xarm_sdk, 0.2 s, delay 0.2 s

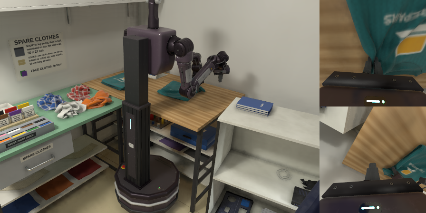R 484 -294 986, 31 15 -94, -69 72 -12, 0. L 540 -72 832, 19 0 -98, 14 99 3, 6. Base. Camera -1253 -1132 1661, 70 57 -43, 64 -77 2
right.set_servo_cartesian([484.4, -294.1, 985.5, -172.9, 18.9, -134.0])
right.set_gripper_position(0)
left.set_servo_cartesian([540.1, -72.1, 831.5, 178.3, 11.1, 171.6])
left.set_gripper_position(49)
base.move(0.0, 0.0, 0.0)

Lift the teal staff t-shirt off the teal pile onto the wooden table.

right.set_servo_cartesian([484.4, -294.4, 985.4, -173.0, 18.9, -134.0])
right.set_gripper_position(4)
left.set_servo_cartesian([576.3, -77.3, 829.6, 178.7, 15.3, 175.2])
left.set_gripper_position(47)
